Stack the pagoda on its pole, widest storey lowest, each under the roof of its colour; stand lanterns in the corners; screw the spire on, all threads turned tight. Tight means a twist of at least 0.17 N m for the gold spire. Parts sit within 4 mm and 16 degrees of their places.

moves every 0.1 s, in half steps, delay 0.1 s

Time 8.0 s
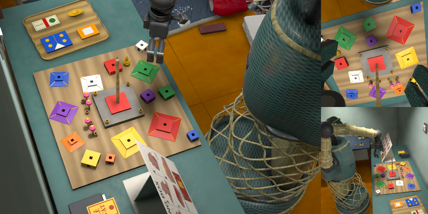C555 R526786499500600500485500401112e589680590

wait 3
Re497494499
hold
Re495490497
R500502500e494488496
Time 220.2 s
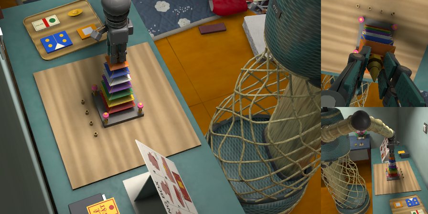C555 R493788493500600500470500596024e512663592

R500502500500502500521
hold
hold
R499500498500500500500
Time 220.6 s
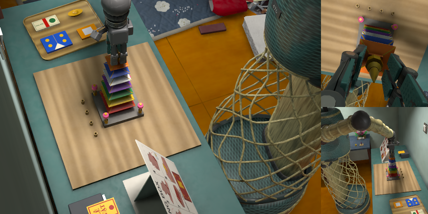C555 R493788493500600500471500596046e512663592

hold
hold
R502490499500500500535
R502474499
R500448500
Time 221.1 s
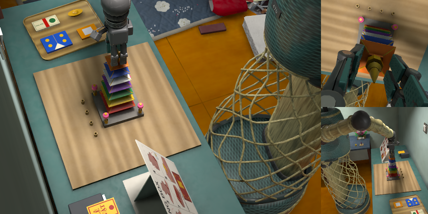C555 R493787493500600500471500596046e512663592

R500422500
R509414503
R522424510
R545440521
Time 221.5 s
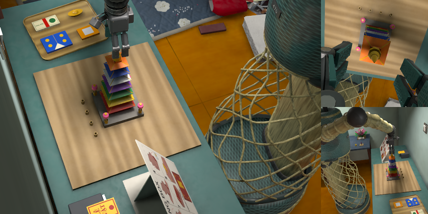C555 R494773493500600500471500596080e517655596

R570458534
R585474540
R582486538
R565494531e520492536
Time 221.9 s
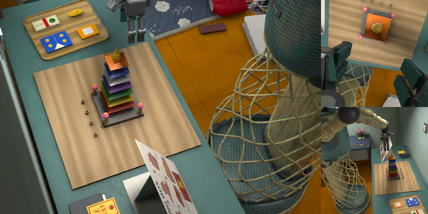C555 R508763500499600500471500596080e524647605

R542498520
R522500510
hold
hold
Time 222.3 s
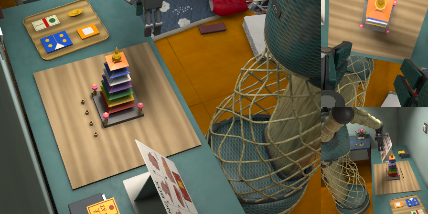C555 R518761505499600500471500596080e528646610

R502500499
hold
hold
hold
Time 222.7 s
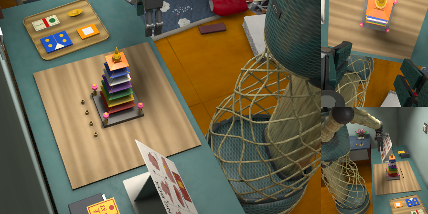C555 R518762505500600500471500596080e528646611

hold
hold
hold
hold
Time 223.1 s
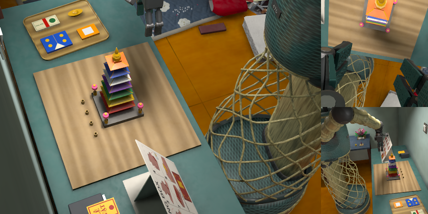C555 R518762505500600500471500596080e528646611

hold
hold
hold
hold
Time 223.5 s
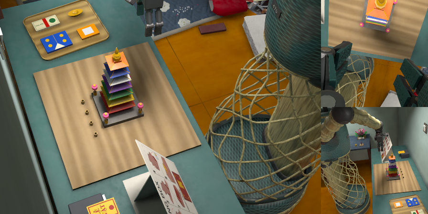C555 R518762505500600500471500596080e528646611

done
